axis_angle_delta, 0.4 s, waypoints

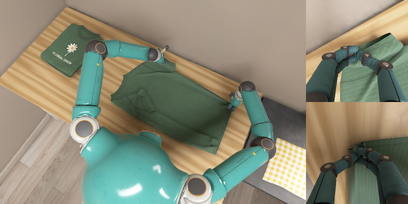R 604 -279 839, 5 -1 -100, -100 -1 -5, 0, tips 0 -6 143, 12 7 145, -12 7 144. L 676 217 882, 58 1 -82, -40 -87 -29, 0, tips 0 6 143, 12 -5 145, -12 -7 145. Base. Camera -10 -95 1958, 34 18 -92, 48 -88 0

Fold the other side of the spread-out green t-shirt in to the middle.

right position: 0.0 0.0 0.2; rotation: -0.25 -0.96 -0.11 0.3; gripper: 0.0; thumb: 0.0 2.0 -1.2; index: 0.0 -1.7 -0.8; middle: 0.0 -1.6 -0.8
left position: -0.2 0.0 0.4; rotation: 0.02 0.31 0.95 0.3; thumb: 0.0 -1.9 -1.2; index: 0.0 1.6 -0.8; middle: 0.0 1.6 -0.8
base: 0.0 0.0 0.0
